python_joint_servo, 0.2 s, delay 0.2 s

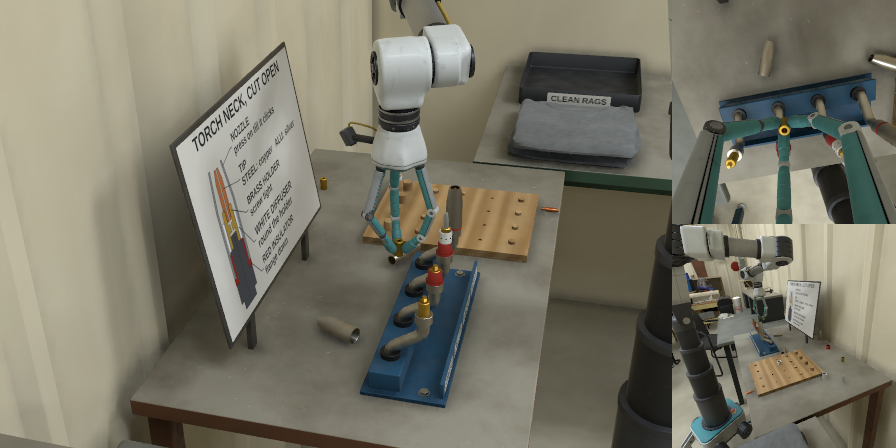R joints 83 38 -102 120 77 -81 -116, 471 -89 178, -1 -3 -100, -94 -34 2, 10, tips 0 -10 199, 10 6 199, -10 6 199. Torso joints 504. Base. Camera 831 1052 869, -20 -86 -48, -97 24 -2
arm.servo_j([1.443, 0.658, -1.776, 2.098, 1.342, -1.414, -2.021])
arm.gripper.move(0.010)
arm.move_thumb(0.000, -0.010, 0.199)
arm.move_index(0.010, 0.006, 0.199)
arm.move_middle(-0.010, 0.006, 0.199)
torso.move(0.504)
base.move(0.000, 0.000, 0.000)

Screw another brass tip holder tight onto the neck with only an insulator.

arm.servo_j([1.465, 0.587, -1.808, 2.183, 1.346, -1.424, -2.547])
arm.gripper.move(0.000)
arm.move_thumb(0.000, 0.000, 0.196)
arm.move_index(-0.004, -0.001, 0.193)
arm.move_middle(0.005, -0.001, 0.193)
